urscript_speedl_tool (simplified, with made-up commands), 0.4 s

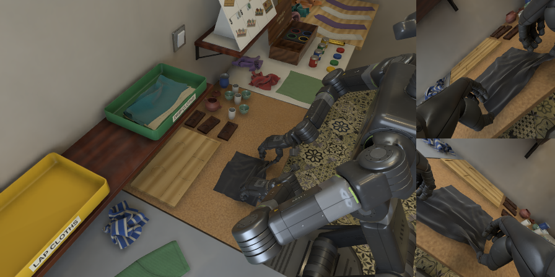R 255 995 840, -4 100 -1, -91 -3 42, 34, tips 14 22 124, 21 72 125, 4 72 125, -12 72 122, -28 74 110. L 175 1004 662, -3 100 6, 81 6 -59, 31, tips 15 -24 124, 21 -70 125, 4 -70 126, -13 -70 121, -28 -72 109. Base. Camera 1047, 0 72 70, 100 0 0

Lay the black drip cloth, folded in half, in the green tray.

right: speedl(in_tool([-0.001, -0.020, 0.020, 0.00, 0.00, 0.00]), a=5)
right: rq_move(156)
right: set_thumb([0.000, 0.000, 0.000])
right: set_index([0.000, 0.000, 0.000])
right: set_middle([0.000, 0.002, 0.000])
right: set_ring([0.000, 0.003, 0.000])
right: set_little([0.000, 0.000, 0.000])
left: speedl(in_tool([-0.001, 0.017, 0.019, 0.00, 0.00, 0.00]), a=5)
left: rq_move(166)
left: set_thumb([0.000, 0.000, 0.000])
left: set_index([0.000, -0.002, 0.000])
left: set_middle([0.000, 0.000, 0.000])
left: set_ring([0.000, -0.003, 0.000])
left: set_little([0.000, -0.002, 0.000])
set_base([0.000, 0.000, 0.000])
